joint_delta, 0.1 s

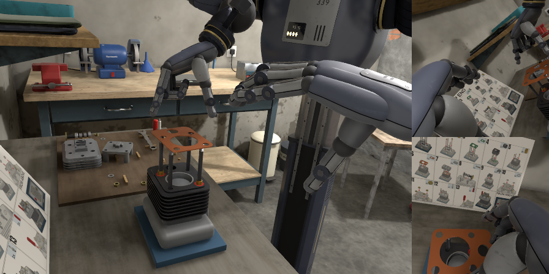R joints 108 21 -117 123 55 -85 157, 493 -51 1118, 26 28 -92, 75 -67 0, 66, tips 15 -9 124, 15 100 126, 7 43 74, -10 40 66, -21 39 60. L joints 51 36 -27 64 120 -87 -74, 593 197 1165, 3 -65 -76, -4 76 -65, 96, tips 15 12 123, 21 -106 124, 4 -107 125, -13 -107 121, -28 -103 103. Torso joints 837. Base. Camera 895 335 1286, -72 -58 -36, -65 76 7

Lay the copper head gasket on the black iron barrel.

R478584488550368596426499t500501501i500502499m500500500r500501500l500500500 Lt500499501i500500500m500501500l500498500 B500500500
